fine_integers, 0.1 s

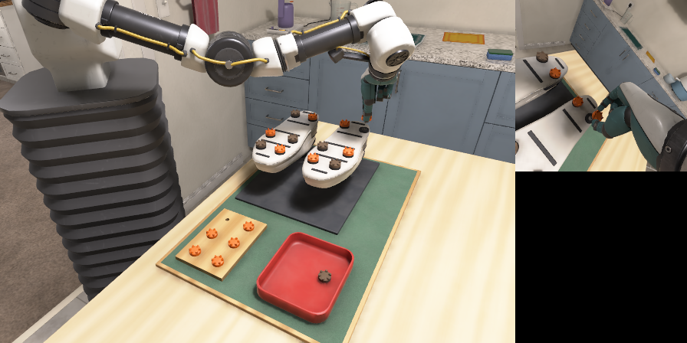R 636 -229 1044, 0 0 -100, 38 92 0, 10, tips 16 29 124, 15 64 126, 7 44 66, -10 41 59, -21 40 54. Base. Camera 217 -991 1445, 15 82 -56, 98 -21 -4
63625,-22909,104433,-6084,-30800,-20,1003,1550,2888,12441,1502,6383,12575,653,4399,6644,-983,4143,5910,-2123,4037,5352,0,0,0

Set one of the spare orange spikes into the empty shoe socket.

63612,-22880,104300,-6106,-30792,-32,0,1607,3467,12288,1567,5749,12394,647,4411,6674,-995,4145,5923,-2085,4087,5294,1,4,2
